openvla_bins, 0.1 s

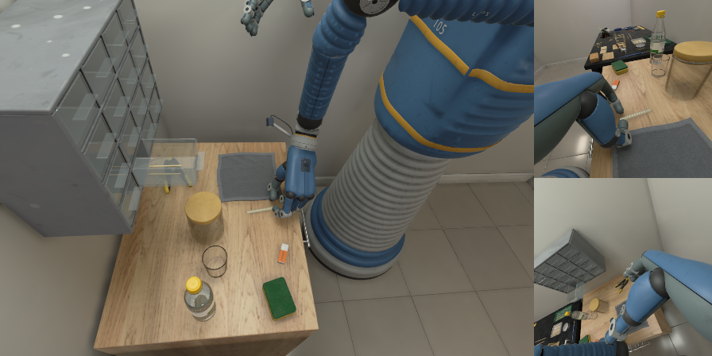R 27 -460 768, -11 99 -11, -93 -6 38, 154, tips 26 -17 196, 37 167 199, 7 168 200, -22 168 194. L 24 91 928, -43 63 65, -23 -77 59, 7, tips 30 -51 176, 32 -99 178, 11 -70 119, -18 -65 106. Camera 1558, 8 -62 -78

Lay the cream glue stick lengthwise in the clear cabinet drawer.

128 128 128 128 128 128 255 128 128 128 128 128 128 128 128 128 128 128 128 127 131 130 128 128 128 10 128 128 128 129 129 128 128 128 128 128 128 128
